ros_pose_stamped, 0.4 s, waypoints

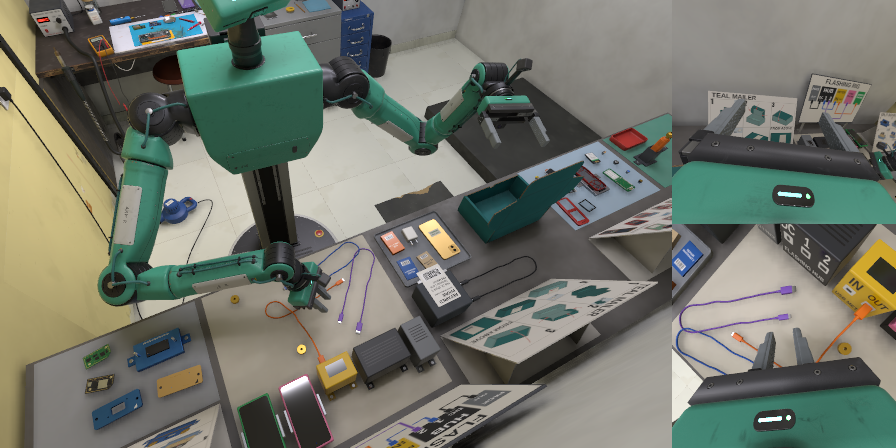R 536 24 914, 28 42 -86, 84 -54 1, 27. L 464 521 1275, 97 -21 -13, -20 -98 7, 110. Base. Camera 892 -94 1816, -53 22 -82, 35 94 2
right_pose: {position: {x: 0.5358, y: 0.0241, z: 0.9137}, orientation: {x: -0.848, y: -0.462, z: -0.231, w: 0.122}}
right_gripper: {position: 0.0268}
left_pose: {position: {x: 0.4645, y: 0.5207, z: 1.2746}, orientation: {x: 0.748, y: -0.053, z: 0.654, w: 0.096}}
left_gripper: {position: 0.1100}
base: {forward: 0.0000, left: 0.0000, turn_left: 0.000}

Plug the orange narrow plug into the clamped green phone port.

right_pose: {position: {x: 0.4916, y: 0.0519, z: 0.9068}, orientation: {x: -0.726, y: -0.639, z: -0.190, w: 0.172}}
left_pose: {position: {x: 0.4644, y: 0.5207, z: 1.2746}, orientation: {x: 0.748, y: -0.053, z: 0.655, w: 0.095}}
